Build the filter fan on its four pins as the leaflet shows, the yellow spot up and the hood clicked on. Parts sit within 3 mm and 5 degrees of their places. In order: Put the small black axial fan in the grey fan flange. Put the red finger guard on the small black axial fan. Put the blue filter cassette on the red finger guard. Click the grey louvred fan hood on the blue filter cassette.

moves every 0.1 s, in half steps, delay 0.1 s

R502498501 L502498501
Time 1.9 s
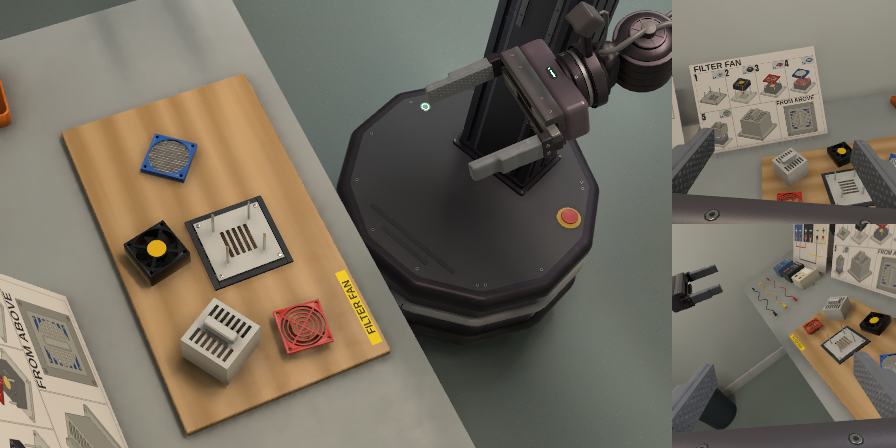C560 R496736511520531407409541494110e515762623 L548735413409524466471520593110e678754445

B504502500
B515506500
R501500498 B529510500
B538513500
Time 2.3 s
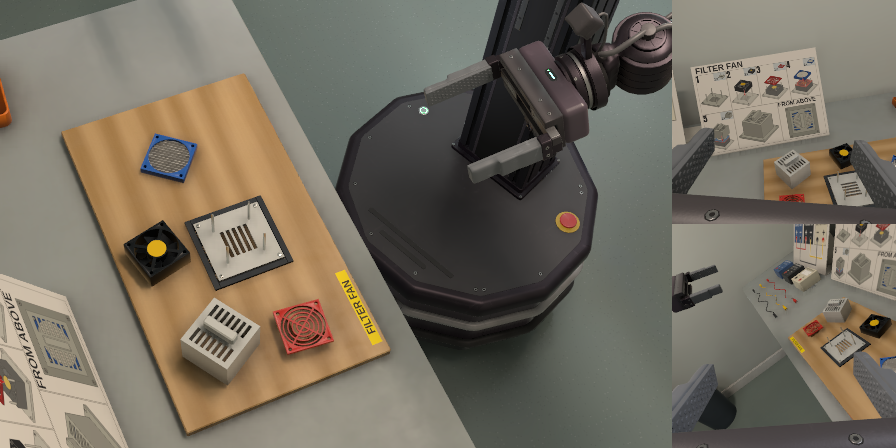C560 R495735506520530407409541494110e512762617 L546734408409523466471521593110e675754439

B538514500
B531512499
B519507499
hold
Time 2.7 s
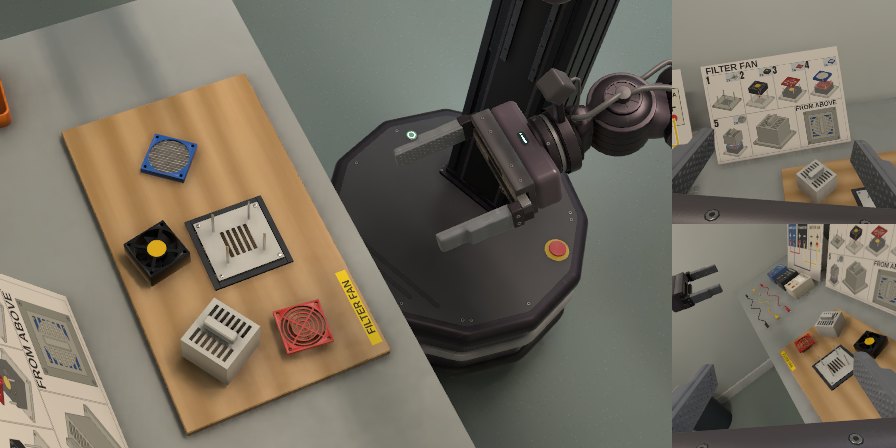C560 R487736490520531407409541495110e507762606 L539736392409524467471520594110e670754427

L508492518
R502498512
hold
hold
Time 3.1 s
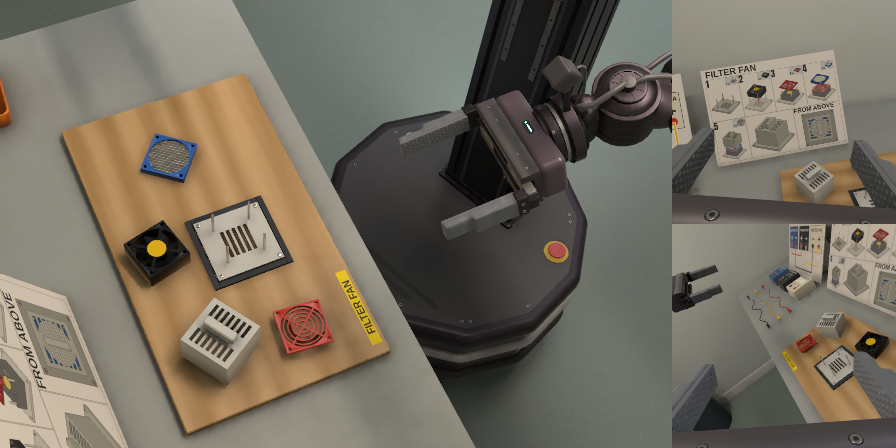C560 R488736493519530407409541494110e507762605 L540735395409524467471521593110e669754426

hold
hold
hold
hold
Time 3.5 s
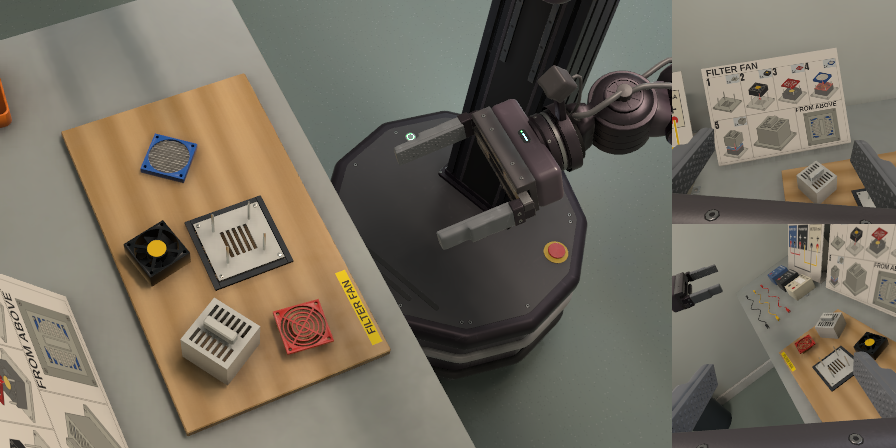C560 R488736491520531407409541494110e507762604 L540735393409524467471520594110e669754425

hold
L477522508504496495468
L455544517510492491500e472468457
L447554520511490489500e439512459
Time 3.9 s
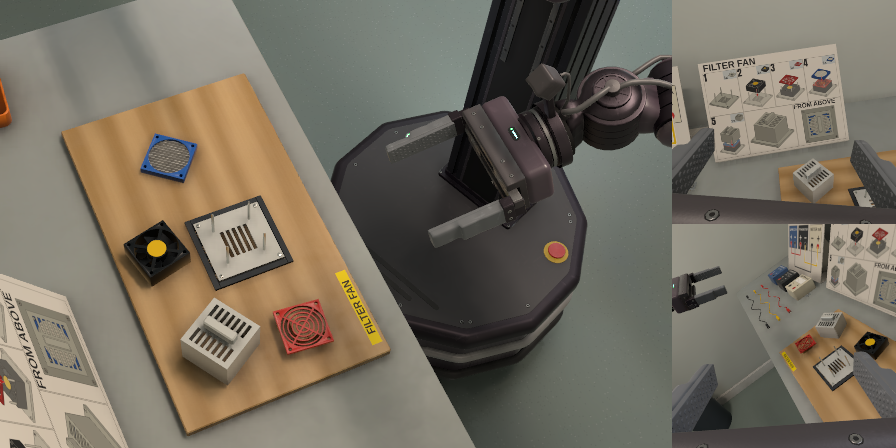C560 R488736492520531407409541494110e507762604 L536739395410527465470519593110e668752423

L443556525511490487500e414550466
L439560530514488486500e396558474
L432566531514488486500e388556484
L427572533515488484500e384554493
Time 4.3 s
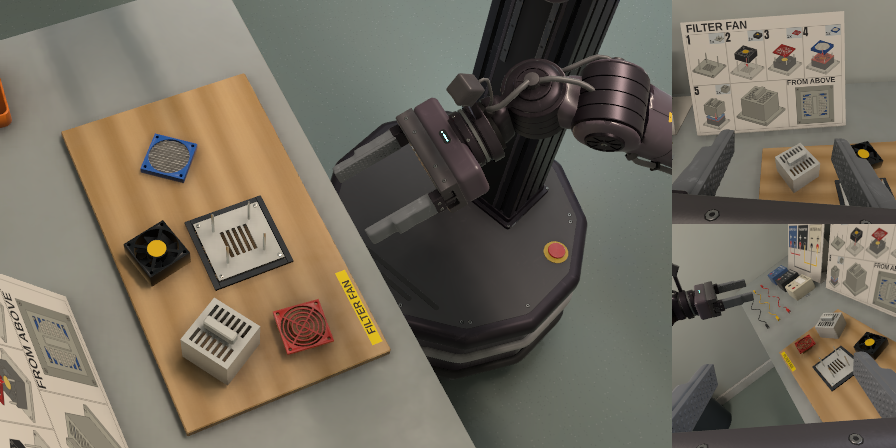C560 R488736492520531407409541494110e507762604 L520754401417540460462512592078e645762415

L426572535515488484500e385546504
L428570536515488484500
L428572534515486484500
L429570532515486484500
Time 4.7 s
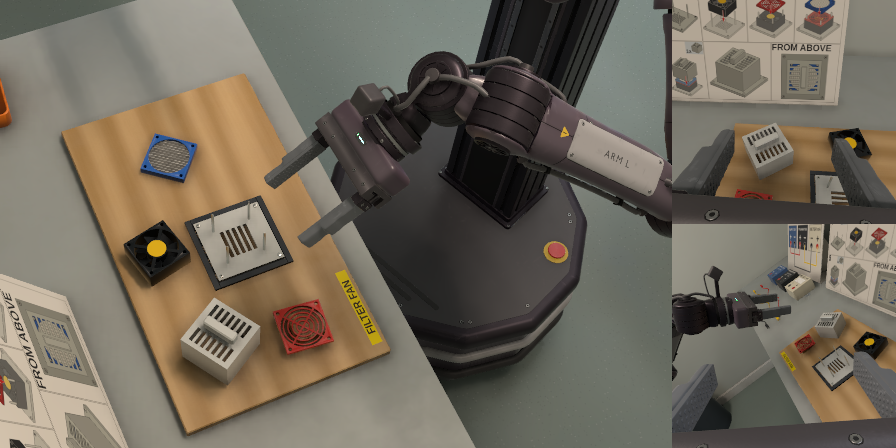C560 R488736492520531407409541494110e507762604 L503770408427555458454507589078e621770417

L431570533517486485500
L431570533517488485500
L429570532515488484500
L432568531514486486500
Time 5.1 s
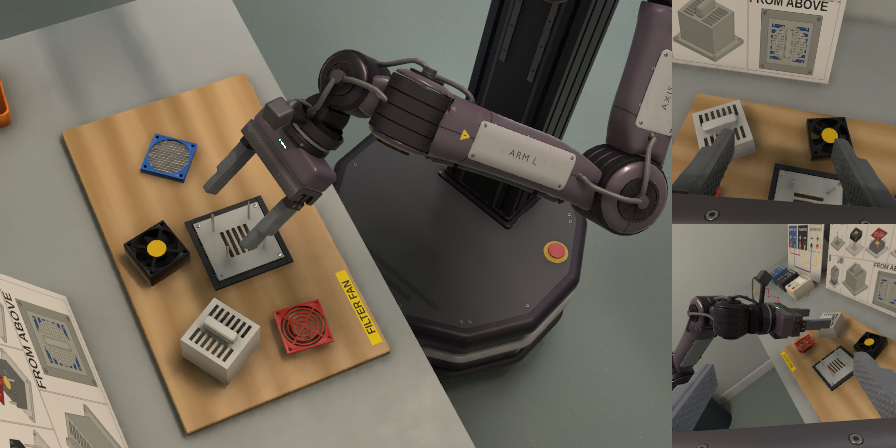C560 R488736492520531407409541494110e507763604 L489784415438566459447503585078e605773422

L434568532516486487500
L442558527513488488500
L453546520510492491500
L471528512507496494500
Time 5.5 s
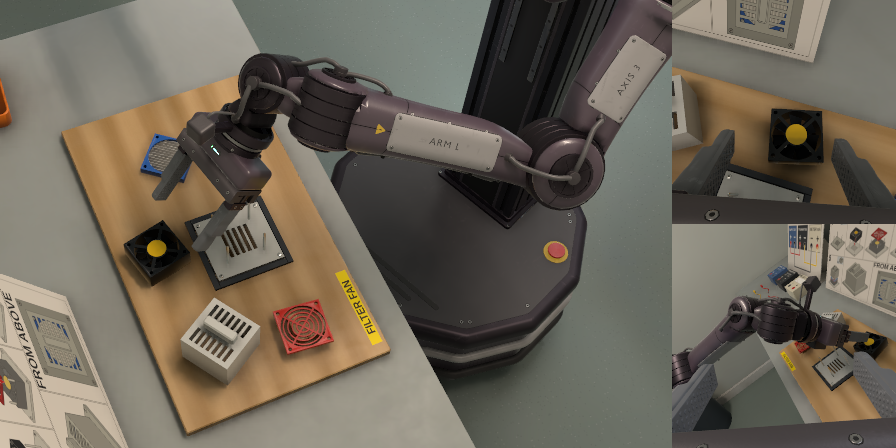C560 R488736492520531407409541494110e507763604 L474798421450577460439501579078e588770429

L491510505504498500500
hold
hold
hold
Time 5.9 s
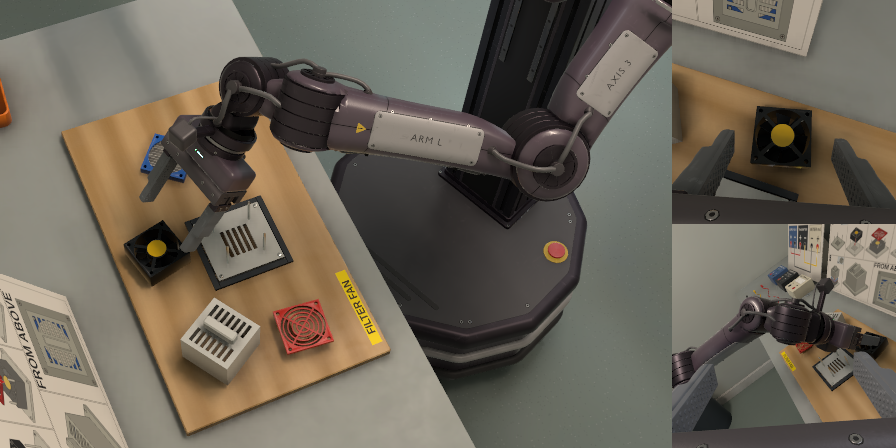C560 R488736492520531407409541494110e507763604 L471801422451578462438500579078e583769431

hold
hold
hold
L504496500
hold
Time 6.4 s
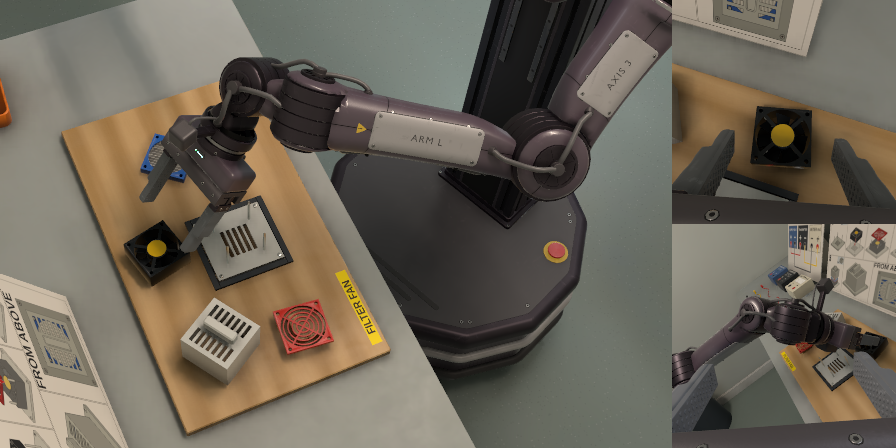C560 R488736492520531407409541494110e507763604 L471801422451578462438500579078e584769431

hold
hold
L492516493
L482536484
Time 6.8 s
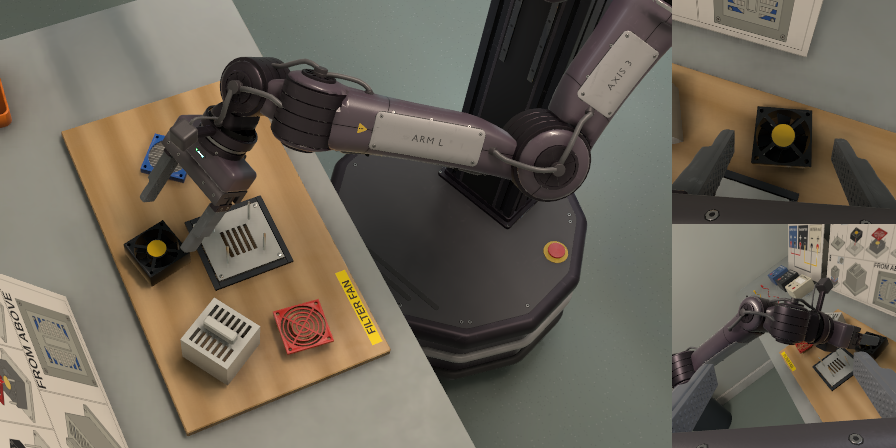C560 R488736492520531407409541494110e507763604 L471801422451578462438500579078e584769431

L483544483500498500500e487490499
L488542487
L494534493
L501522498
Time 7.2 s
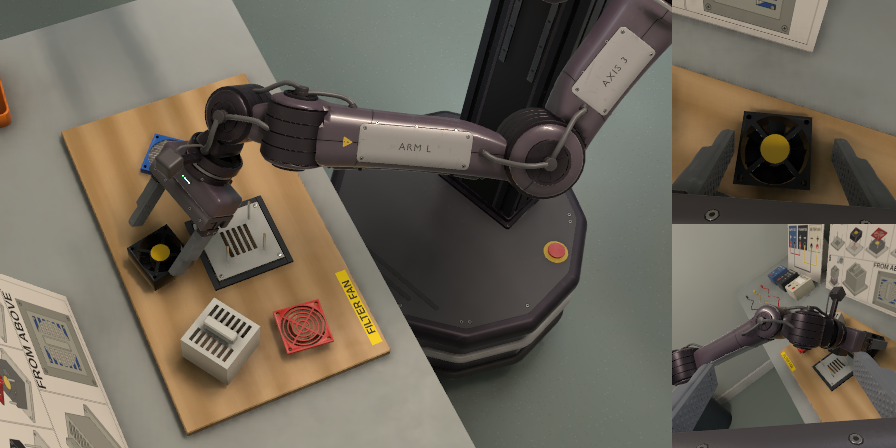C560 R488736492520531407409541494110e507763604 L467812419452578461437500578078e582767430

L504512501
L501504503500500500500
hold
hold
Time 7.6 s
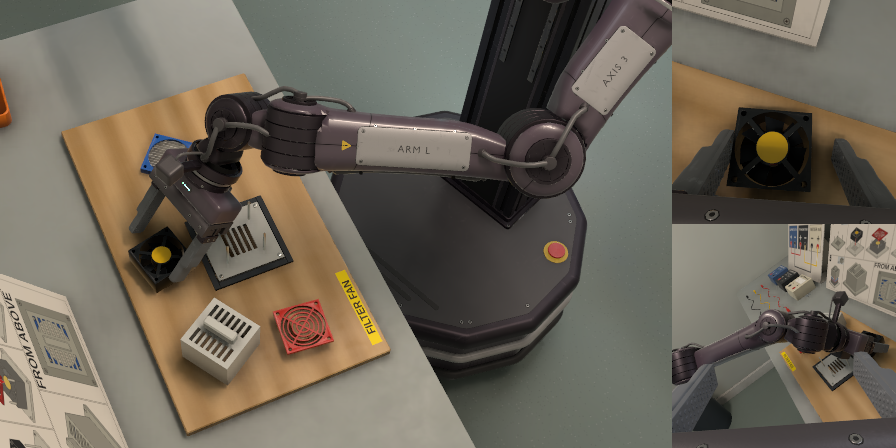C560 R488736492520531407409541494110e507763604 L467814419452578461437501578078e582767430

hold
hold
L504476500
L505460498
L507474492
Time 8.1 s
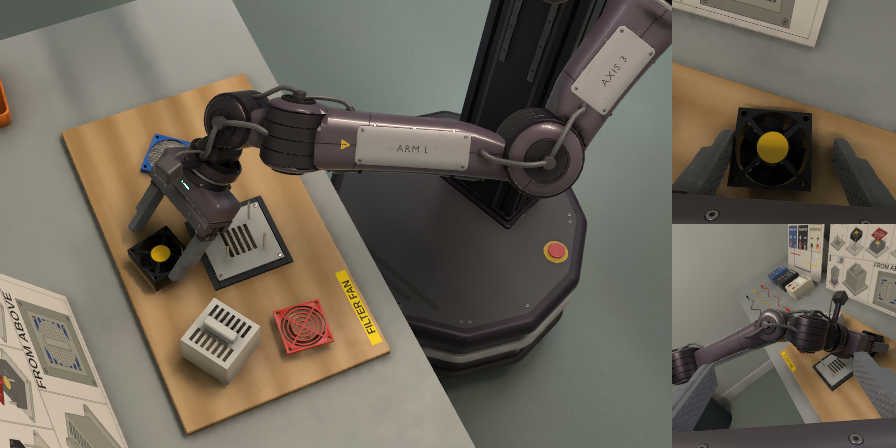C560 R488736492520531407409541494110e507763604 L467812419452578461438501578078e582767430

L511500489
L508522490
L504530495
L503518497
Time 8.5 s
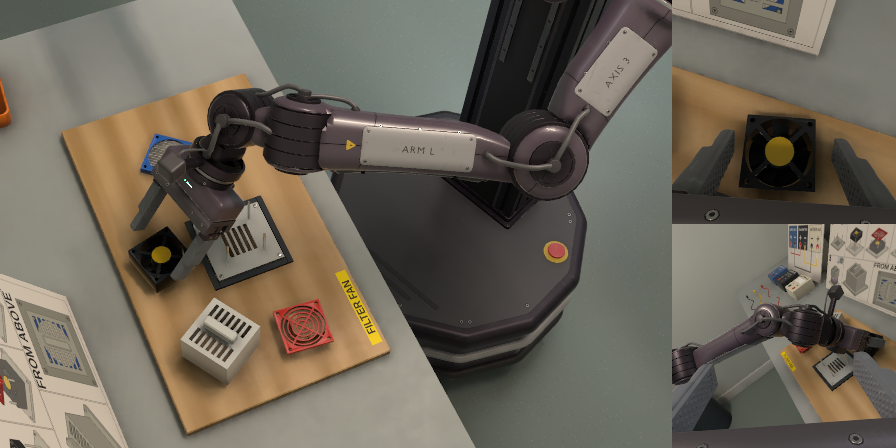C560 R488736492520531407409541494110e507763604 L468812417452578461437500578078e583767429

hold
L504498501
hold
hold
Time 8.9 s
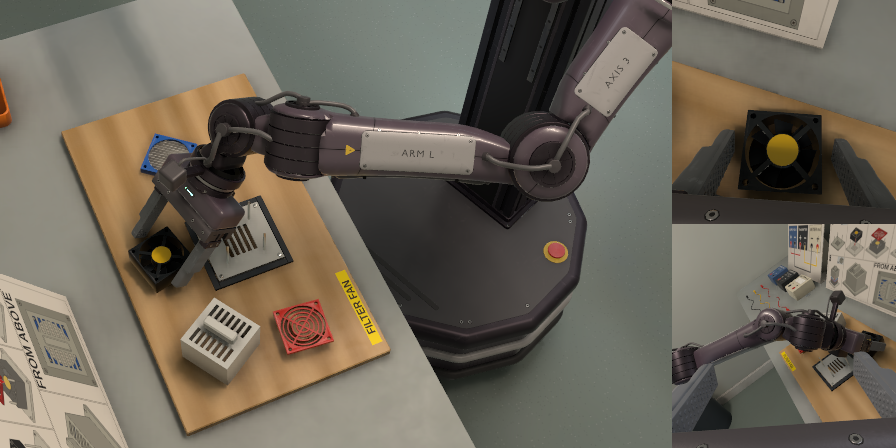C560 R488736492520531407409541494110e507763604 L468814417452578461437500578078e583767429

hold
L503498499500500500478
hold
hold
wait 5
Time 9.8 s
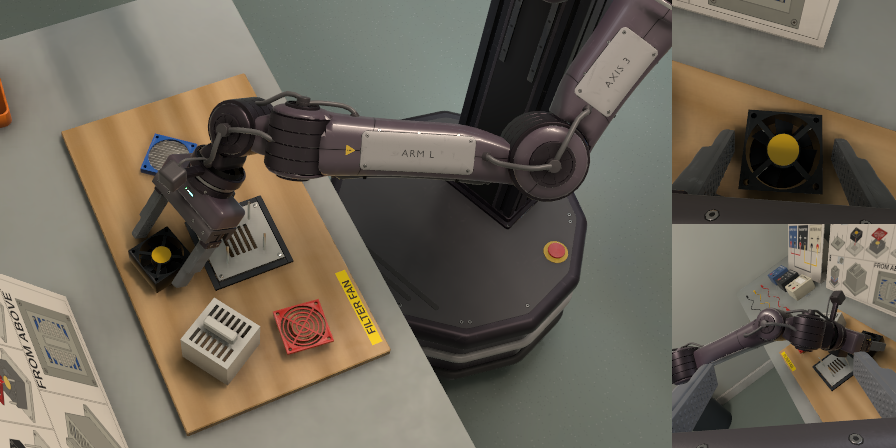C560 R488736492520531407409541494110e507763604 L468814417452578461437500578077e583767429

hold
hold
hold
L504498501499500502496
hold
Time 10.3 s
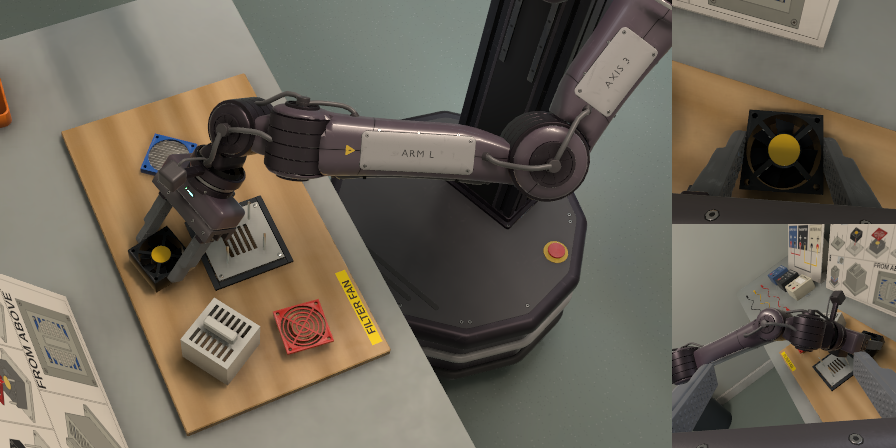C560 R488736492520531407409541494110e507763604 L468814417452578461437501578059e583767429

hold
hold
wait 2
L506472502500502500500
L513446505500504500500
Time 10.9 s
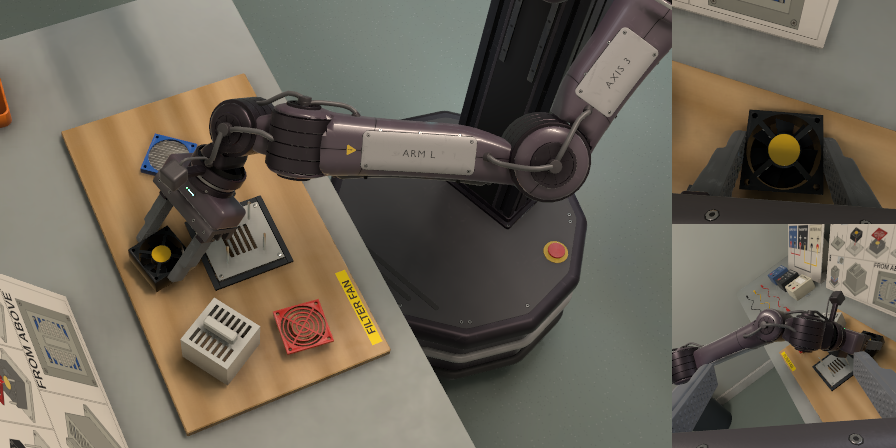C560 R488736492520531407409541494110e507763604 L469812417451578461438501579059e583767429

L530434512502510501500
L550436520500516500500e532528506
L570452524500518500500
L581472528500518500500
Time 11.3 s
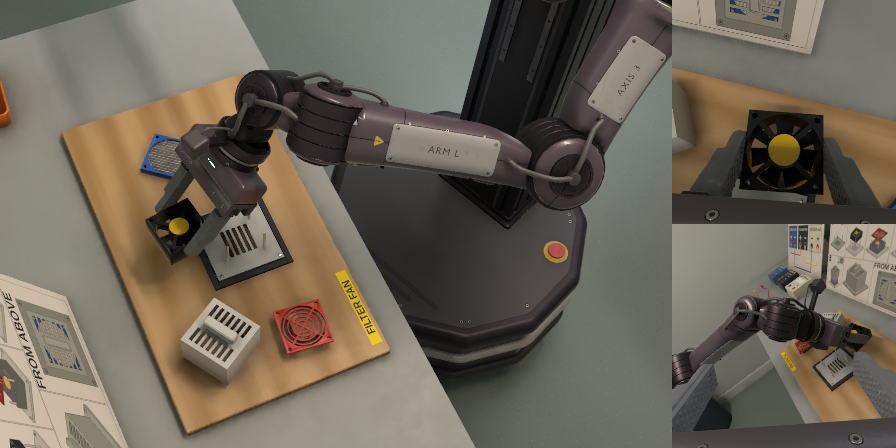C560 R488736492520531407409541494110e507763604 L476800420448578466445500584059e588770429

L583488529500516500500
L579500529500514500500
L564506523501512498500
L547508517501510498500e533522515
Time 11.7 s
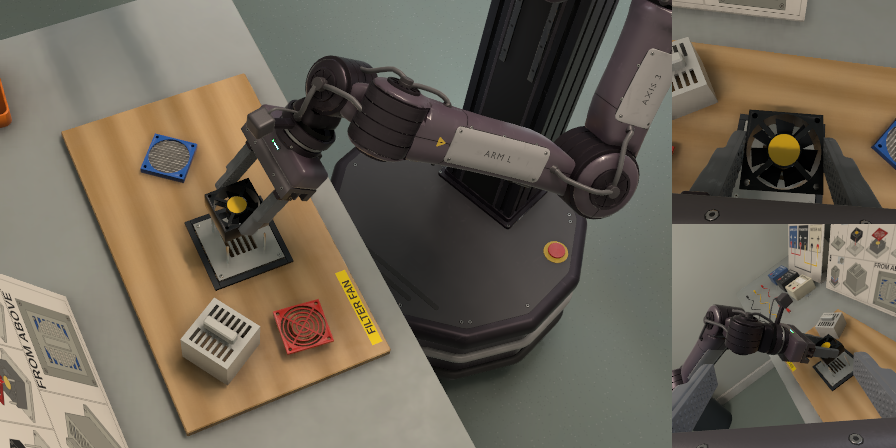C560 R488736492520531407409541494110e507763604 L495798427443578473457500590059e603781433

L526506510
L511502504
hold
hold
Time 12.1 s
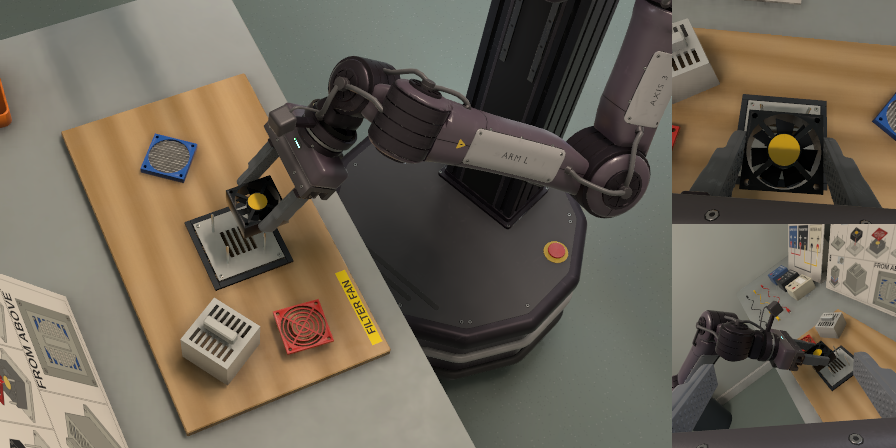C560 R488736492520531407409541494110e507762604 L498799428443578474459500591059e605783435

L490500494
L478502489
L477506489
L482508491
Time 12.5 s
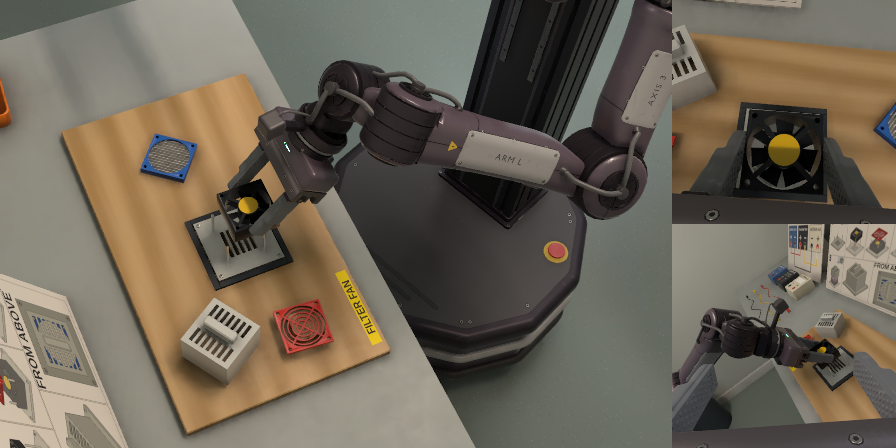C560 R488736492520531407409541494110e507762604 L494799427443578474458500591059e604781433

L490506494
L498506499
L503506499
L502510501
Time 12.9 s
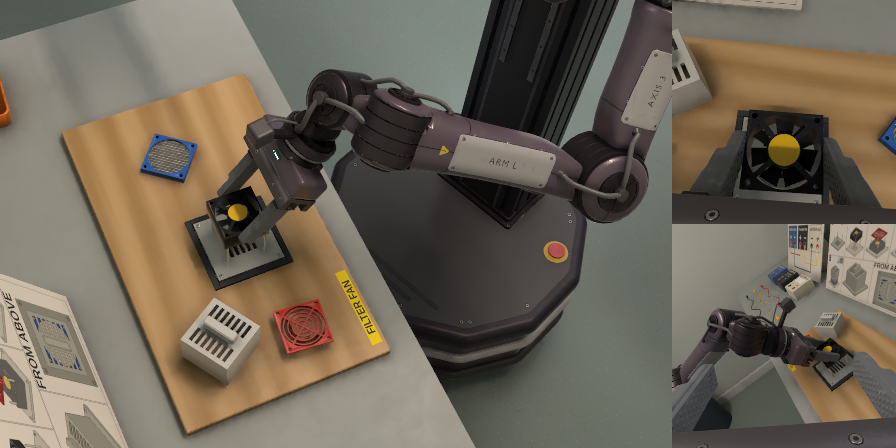C560 R488736492520531407409541494110e507763604 L492802426443578474458500591059e603779431

L502516501
L503520499
L504524500
L504524501
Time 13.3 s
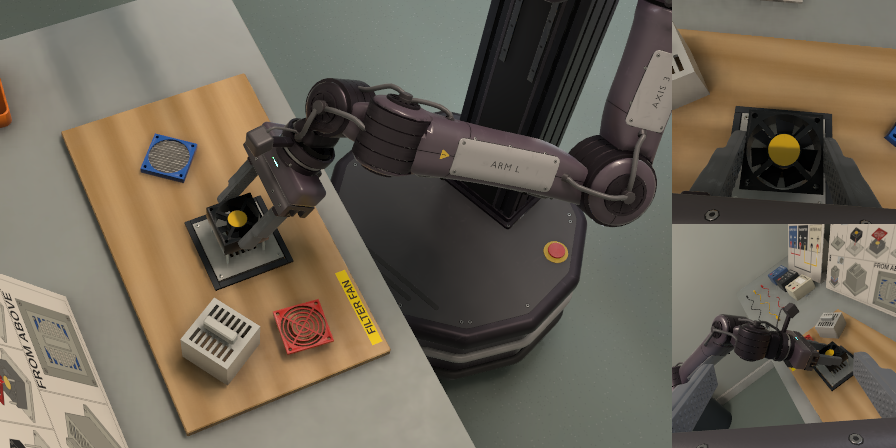C560 R488736492520531407409541494110e507763604 L492807426443578474458500591059e606778428

L502524501
L503522499
L504516500
L504508501
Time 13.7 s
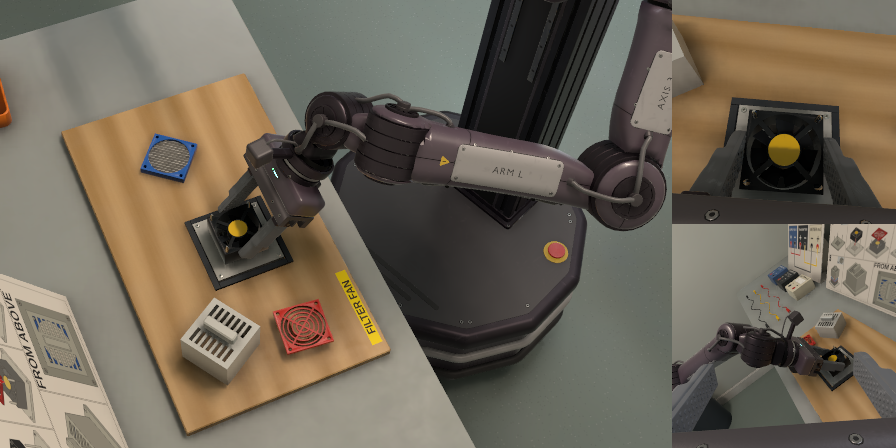C560 R488736492520531407409541494110e507763604 L492812425443578474458500591059e608777426

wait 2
L503498499
hold
L503498499500500500519
hold
L502498501
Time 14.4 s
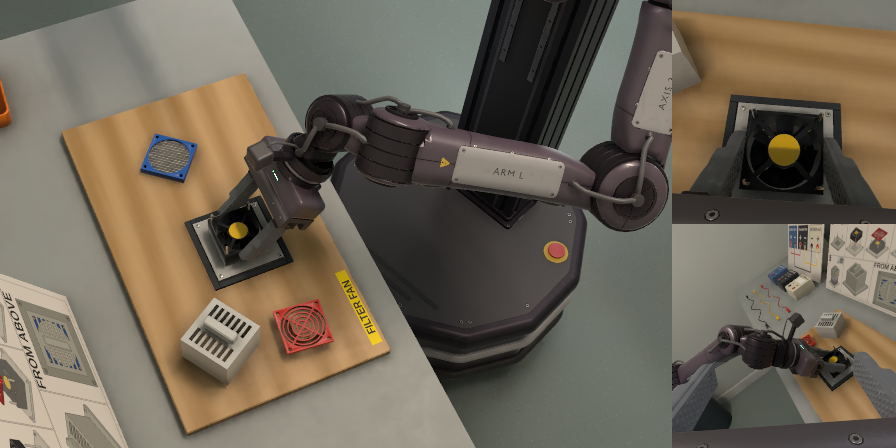C560 R488736492520531407409541494110e507763604 L492812425443578474459500591059e608777426

hold
hold
hold
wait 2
L504468500
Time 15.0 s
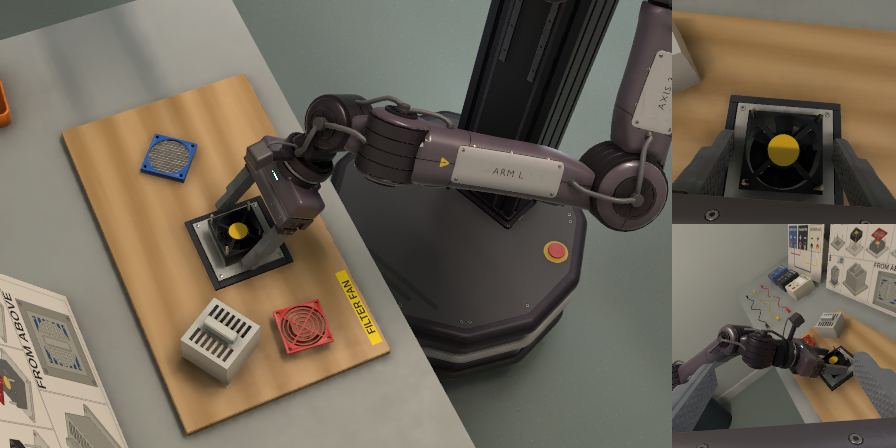C560 R488736492520531407409541494110e507763604 L492812426443578474459500591078e608777426

L509438495500502500500e480510518
L529442471500506500500e494510515
L553460441501506498500
L567474423501506498500
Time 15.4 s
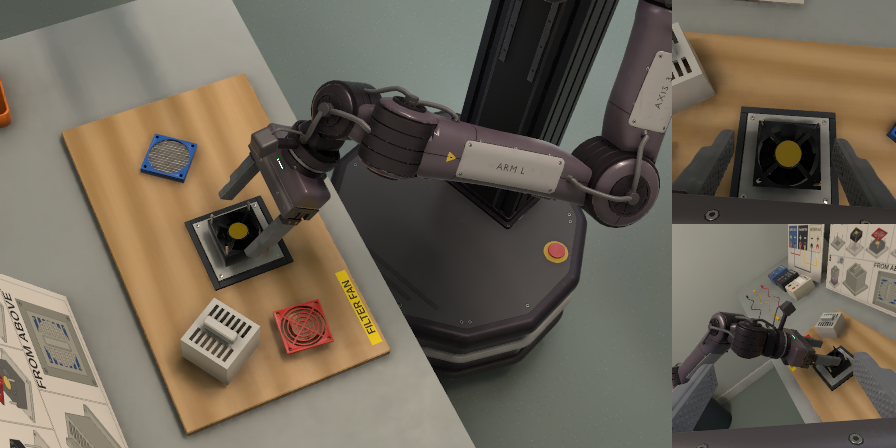C560 R488736492520530407409541494110e507763604 L495803423443578475461500592078e607779429

L568488420501508498500
L568496421501506496500e548486476
L564500426501506496500e545488483
L551506443501506498500
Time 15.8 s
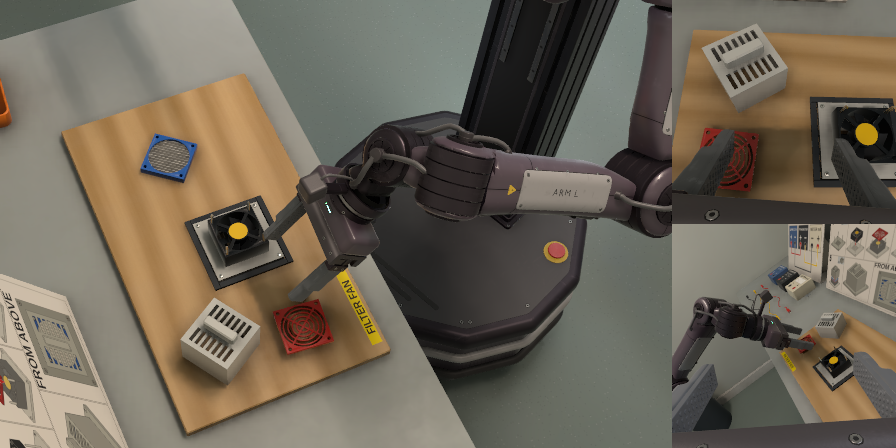C560 R488736492520531407409541494110e507762604 L511799403443580479466500594078e619776423

L538512459
L519508480
L507502494
hold
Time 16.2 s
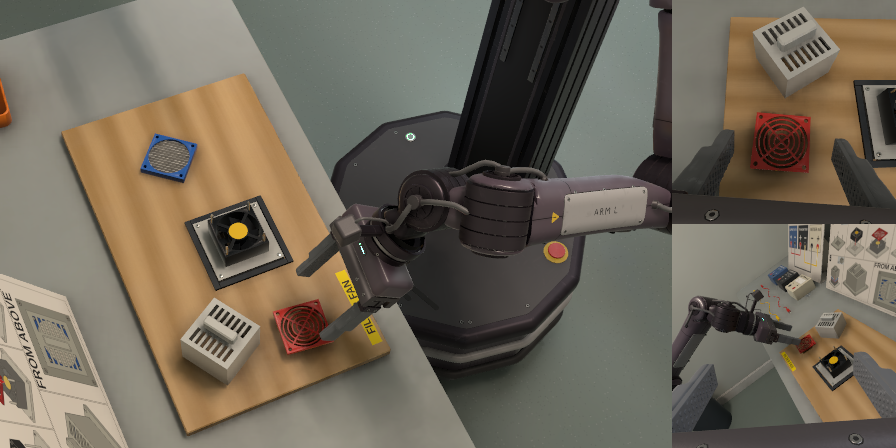C560 R488736492520531407409541494110e507762604 L517801396443580481468500595078e624775422

hold
L493516497
L483534495500502500500
L483544495
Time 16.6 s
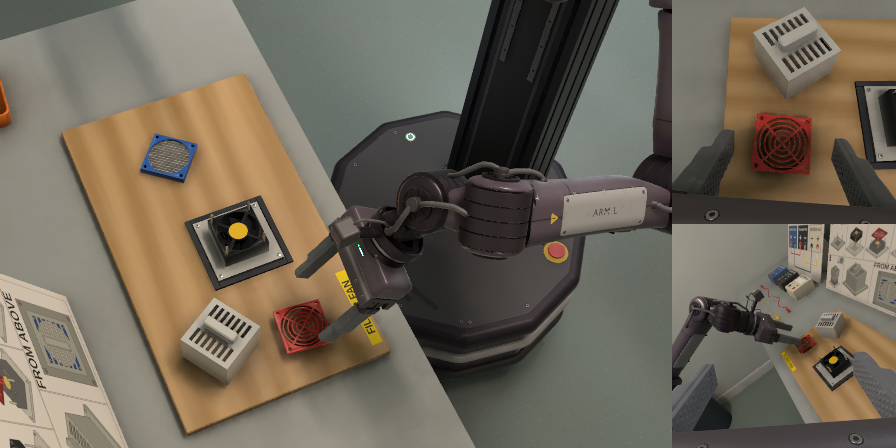C560 R488736492520531407409541494110e507762604 L516803395443580481468500595078e624775422

L487542495
L494532498
L500522500
L502512501
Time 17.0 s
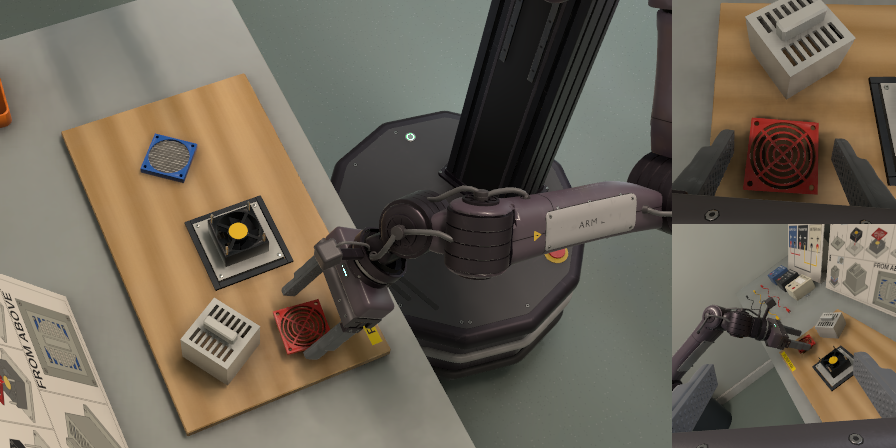C560 R488736492520531407409541494110e507762604 L513812394443580481469500595078e624777424

hold
L502498501
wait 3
L502498501500500500478
hold
